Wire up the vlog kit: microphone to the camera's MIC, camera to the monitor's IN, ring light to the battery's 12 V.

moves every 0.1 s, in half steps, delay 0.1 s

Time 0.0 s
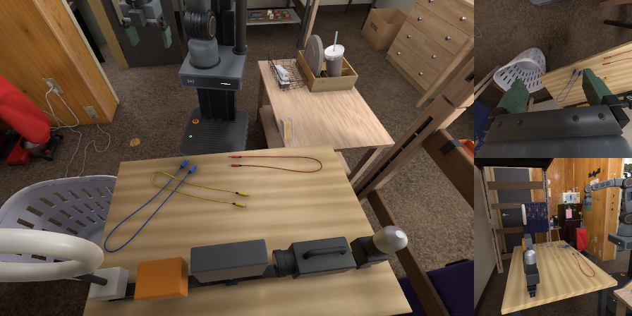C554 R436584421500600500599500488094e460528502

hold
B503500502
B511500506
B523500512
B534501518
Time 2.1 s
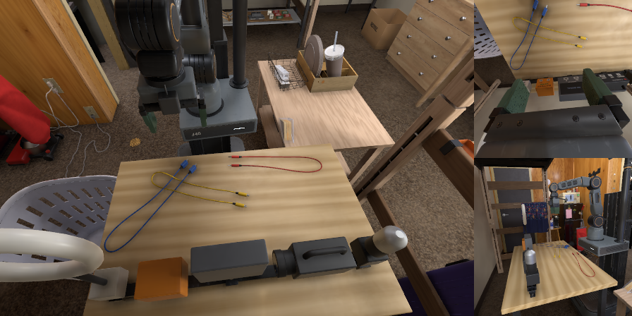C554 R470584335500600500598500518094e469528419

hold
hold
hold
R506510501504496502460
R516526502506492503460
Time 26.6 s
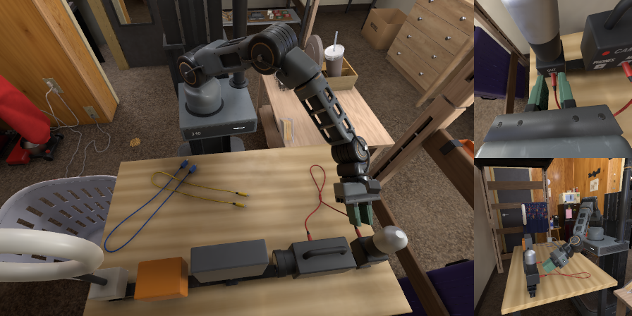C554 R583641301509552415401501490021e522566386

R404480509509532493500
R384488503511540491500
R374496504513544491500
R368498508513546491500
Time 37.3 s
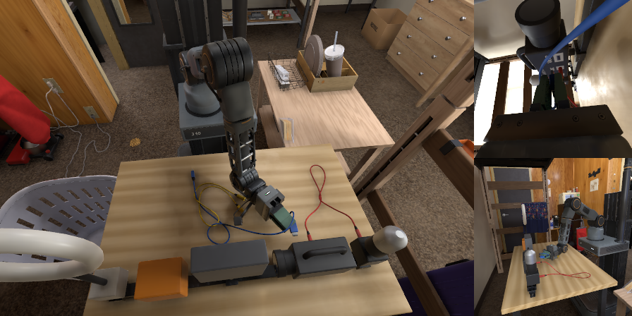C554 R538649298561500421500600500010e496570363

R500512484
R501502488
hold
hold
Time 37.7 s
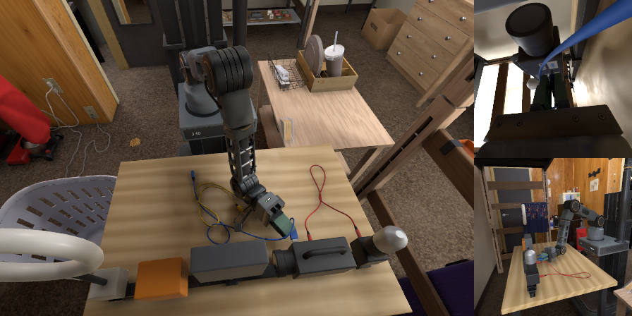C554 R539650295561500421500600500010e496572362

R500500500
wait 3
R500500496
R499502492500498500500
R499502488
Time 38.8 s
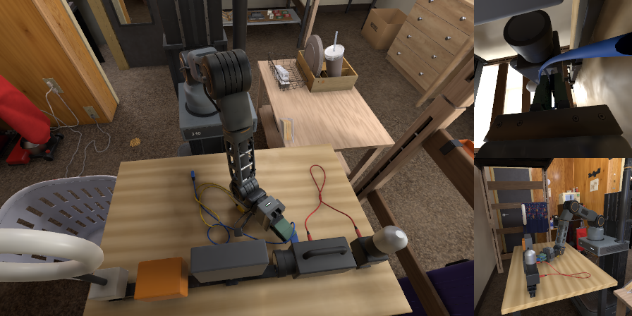C554 R539651292562500422500600500010e495573361

R501500492
hold
hold
R501500486
R502500480
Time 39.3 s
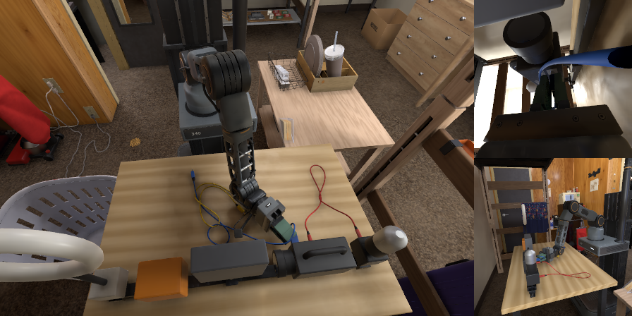C554 R539651292563500422500600500010e495573361

R502500476
R503500472
R504500474
R502500482
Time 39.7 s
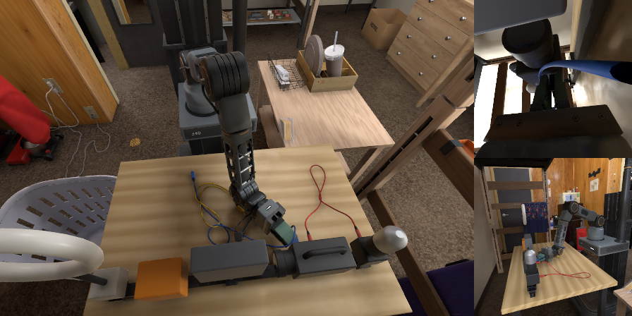C554 R539651290563500422500600500010e494574360

R501500490
R500500500
R498500502
R498500502
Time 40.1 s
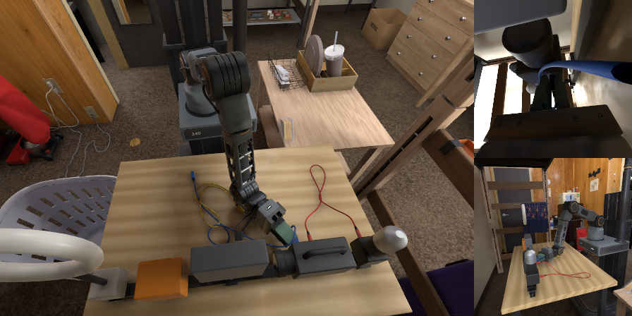C554 R539651290562500422500600500010e495574361

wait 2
R500500502500500498512
hold
R500500502500500500500
hold
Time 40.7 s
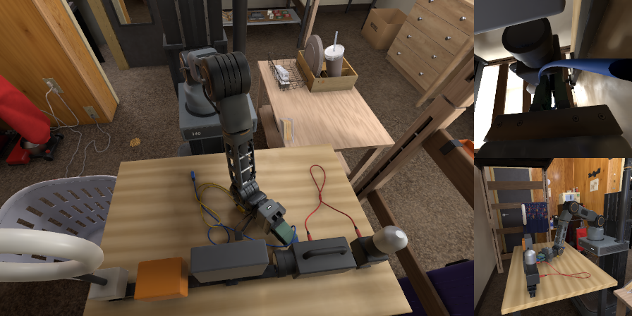C554 R539651290562500422500600500019e495574361

hold
hold
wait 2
R494500503
R486498505
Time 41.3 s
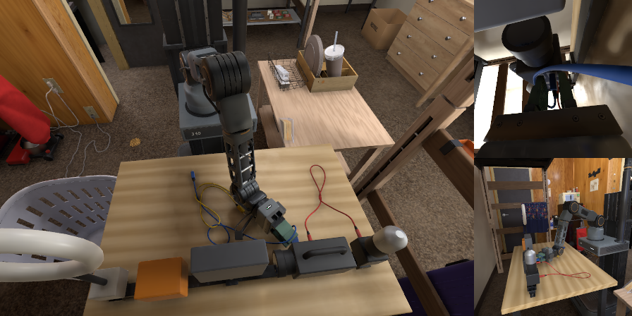C554 R539651291562500422500600500022e495574361

R477492512
R471482517
R470466523502502500500
R470454525506502501513
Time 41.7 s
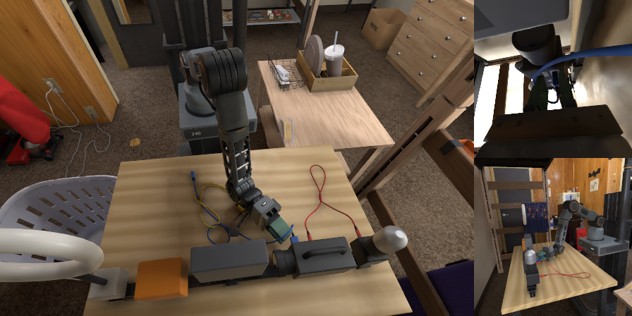C554 R534648293562500422500600500022e492569362

R468448521514504503500
R465448517524508504500
R459458514537514505500
R451470515545518504500
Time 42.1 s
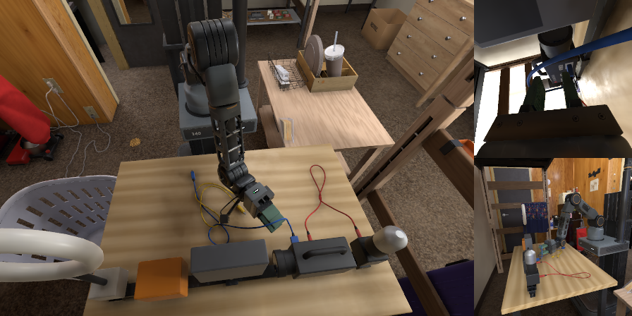C554 R527638298558512420498599514034e486553372

R442486520549522503500
R438496526551526505500
R435502532551530505500
R435506538549530503500
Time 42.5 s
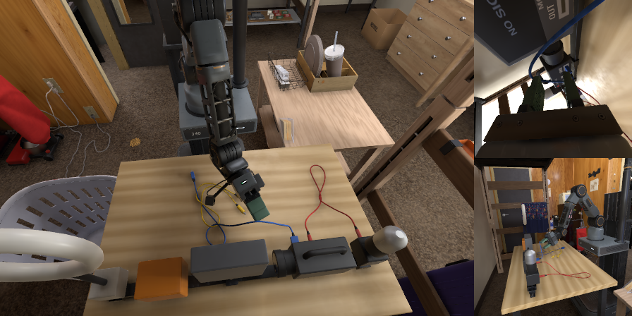C554 R516636302546539420499590544035e481543382

R436512542549532503500
R436518544549534505500
R436522546547534506500
R438522546547534506500
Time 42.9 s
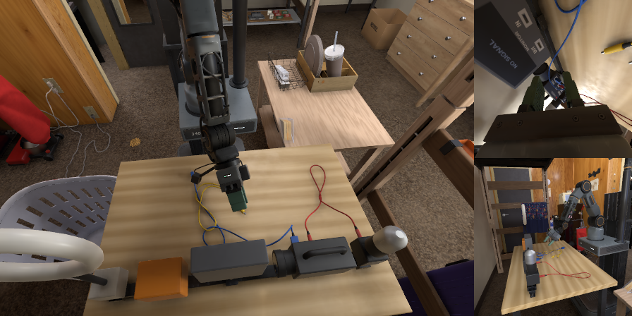C554 R503638310527567431511569571035e477536393

R442524548547536506500
R444524547545538508500
R446524547545538508500
R448522545543538510500
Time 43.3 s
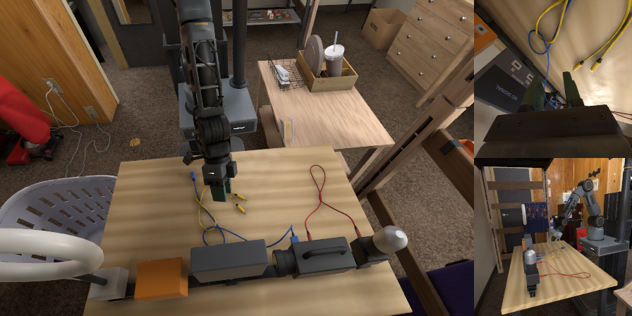C554 R489643322505589455532541585035e474534398

R452524545543536510500
R454522545543536510500
R458520542543538512500
R462518542544538514500
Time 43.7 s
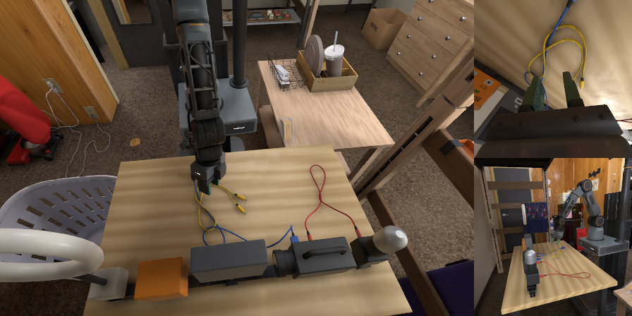C554 R480647330492598481551520584035e474535395

R466516539544536516500
R468514539544536516500
R469512537544536518500
R471508533542536518500
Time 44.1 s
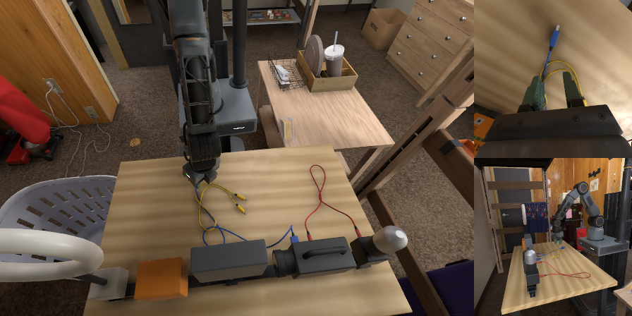C554 R471650340480596520573501568035e473541385

R475506531542534520500
R479506528544532520500
R480504526544530522500
R482502524544530522500
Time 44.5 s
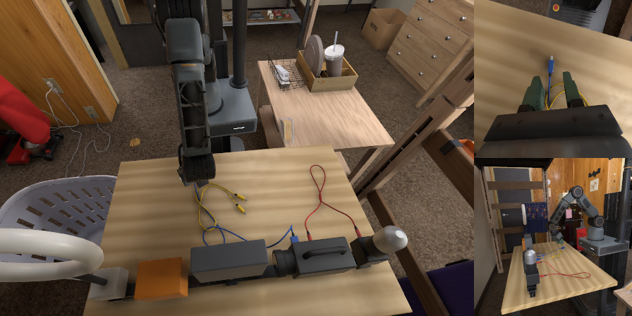C554 R467651346477584550587495550035e473547376

R486504519540526522500
R489506515538524521500
R493506511530518517500
R495508509521512512500
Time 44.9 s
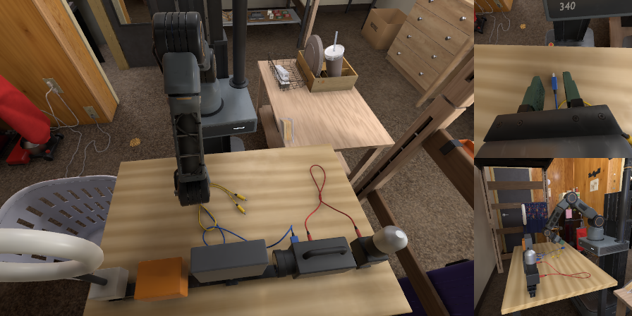C554 R463652350478558578596498528035e471560364

R496508504511506507500
R498506502504502502500
hold
R500502500
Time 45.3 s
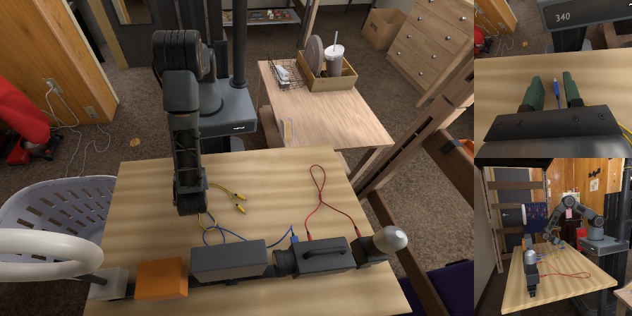C554 R463654351479552583597500524035e471562362

hold
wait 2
R500506498500498500489
R502516498500496500500
R502526498500494500500
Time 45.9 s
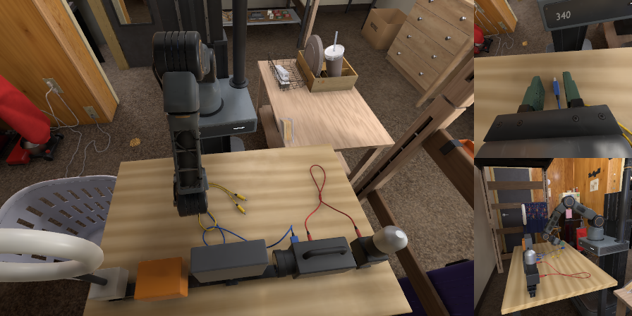C554 R463655350478552583597500526031e471564361

R502532498
R502532498500496500500
R500526498
R500516500
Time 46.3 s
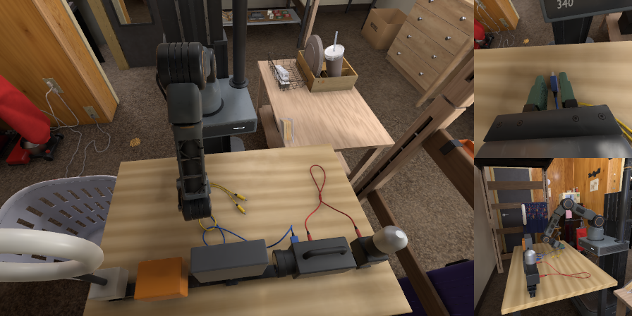C554 R463662350476551582596500529024e472568359

R500508500
hold
hold
R500500500500500500476
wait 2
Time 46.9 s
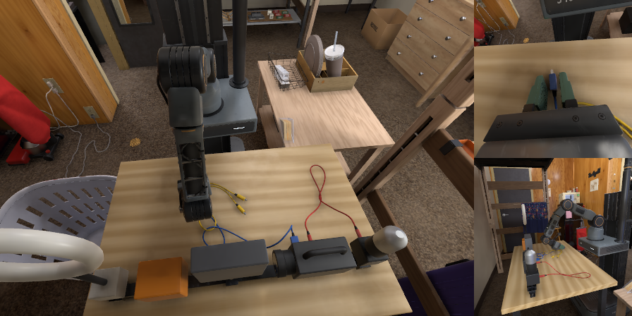C554 R463663350476552582596500529024e472569358

hold
hold
hold
hold
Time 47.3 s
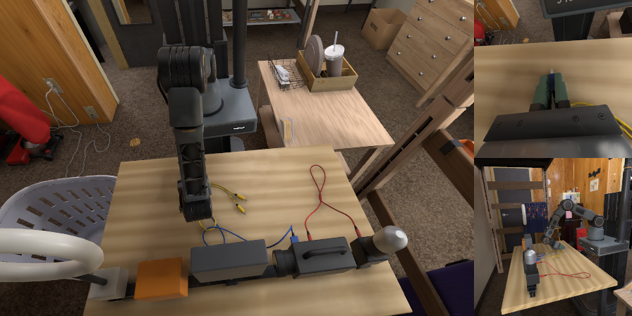C554 R463663350476552582596500529010e472569358

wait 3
R500488500
R498476500
R496460498496498498500
R492454497489496495500
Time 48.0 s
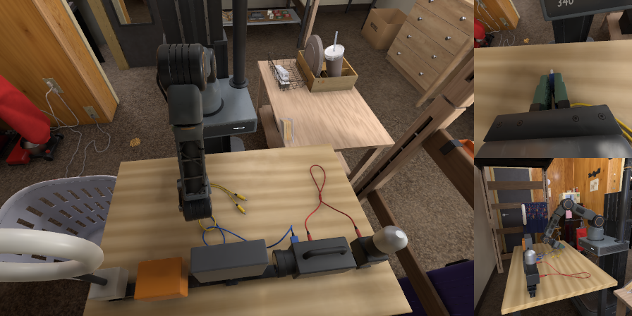C554 R463659350476552582596500529010e472565360

R485460493479490490500
R479476490468484485500
R474490482458476480500
R472498479452472478500
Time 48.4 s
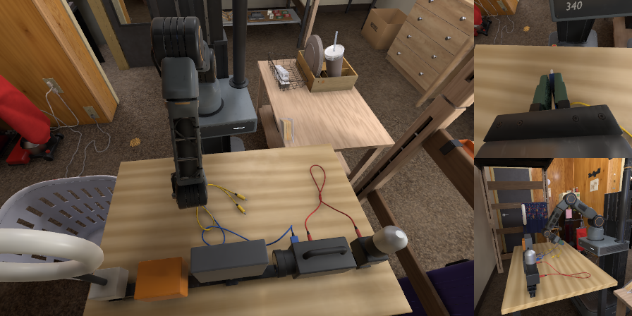C554 R460653348474568569593498537010e470553370

R475498472450468481500
R479496468450466483500
R485494465452464484500
R486492463452464484500
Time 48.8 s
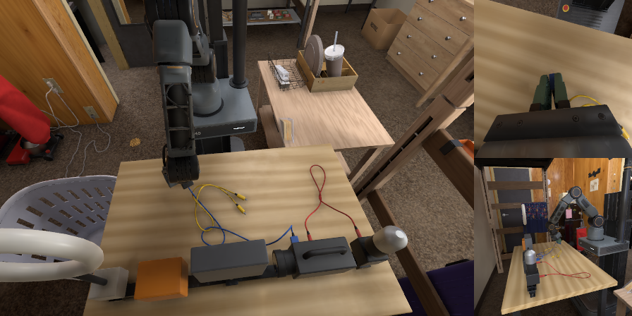C554 R455652343473588539583501556010e468544379

R494490458455462486500
R498488454455462490500
R503486451455460492500
R507484451455458492500
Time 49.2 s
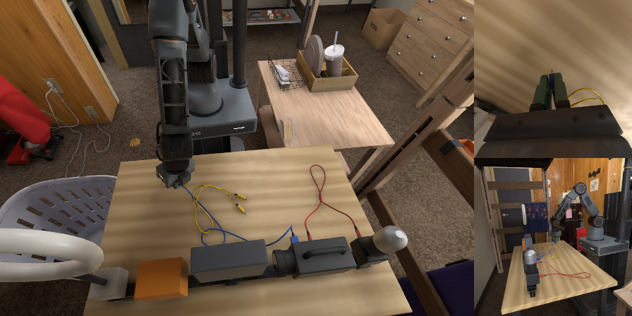C554 R453650333478597495563518575010e466537391

R513484449455458492500
R517484448457460494500
R518486456466466497500
R517488466474474498500
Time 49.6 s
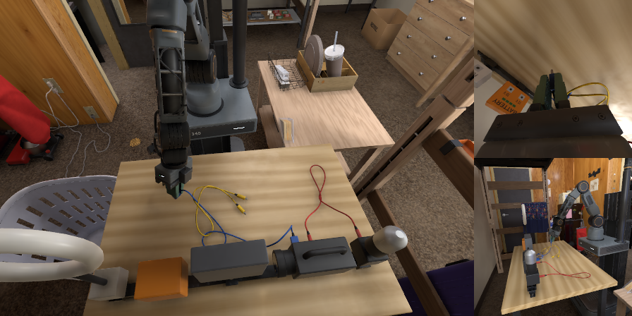C554 R456647324487592464543538582010e466535394

R517488470478478498500
R519488468476476498500
R524488460468470499500
R532486451460464498500
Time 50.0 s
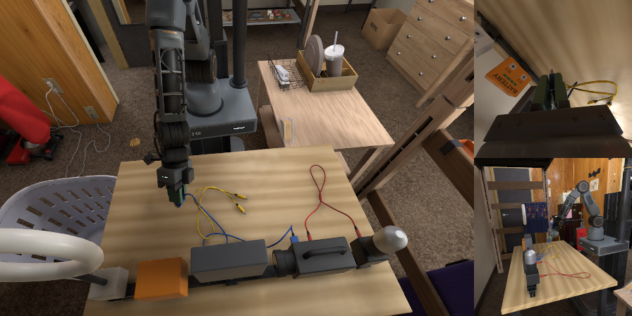C554 R460644316499583444526554580010e465536393

R539486448458460498500
R543488450458460498500
R546490451458460498500
R546494455455460496500
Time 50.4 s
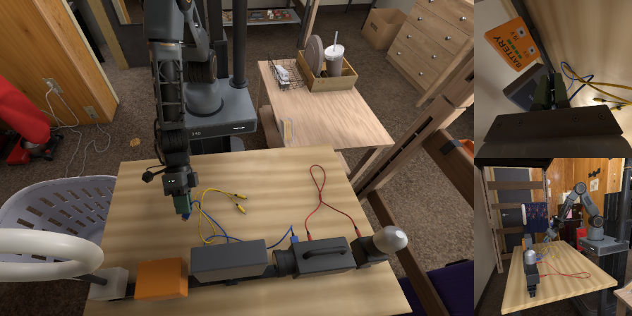C554 R468642305518562424506577564010e464540386

R547498461455462494500
R545502468455464492500
R544506476455466492500
R541510484453470490500
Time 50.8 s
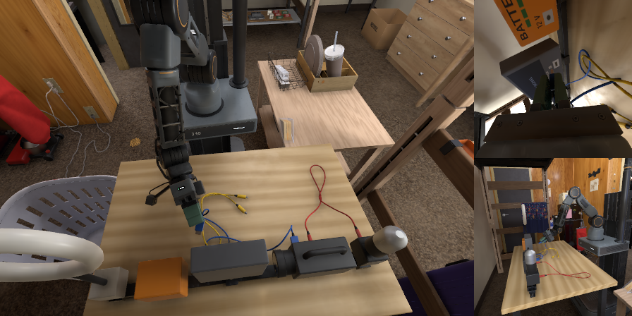C554 R477641298539539417495591540010e462547377

R535514491455474488500
R528520495461478488500
R519528492471484491500
R513532487481490494500
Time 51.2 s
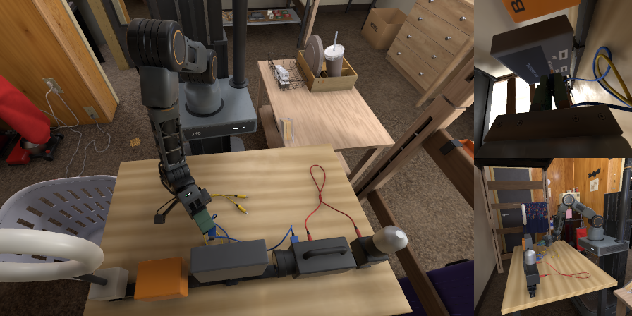C554 R485645295559506419498600506010e459564362

R508530481490496497500
R506524477
R504516480
R502508484
